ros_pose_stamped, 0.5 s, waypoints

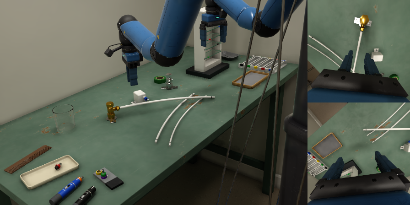R 602 -210 1088, 0 0 -100, 0 100 0, 94. L 597 193 1002, 0 1 -100, 98 -18 0, 36. Base. Camera -612 702 1509, 81 -40 -42, -47 -88 -6
right_pose: {position: {x: 0.6025, y: -0.2101, z: 1.0879}, orientation: {x: 0.000, y: -1.000, z: 0.000, w: 0.000}}
right_gripper: {position: 0.0940}
left_pose: {position: {x: 0.5968, y: 0.1927, z: 1.0020}, orientation: {x: -0.769, y: -0.640, z: -0.005, w: 0.005}}
left_gripper: {position: 0.0364}
base: {forward: 0.0000, left: 0.0000, turn_left: 0.000}

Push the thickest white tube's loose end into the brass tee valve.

finished: true
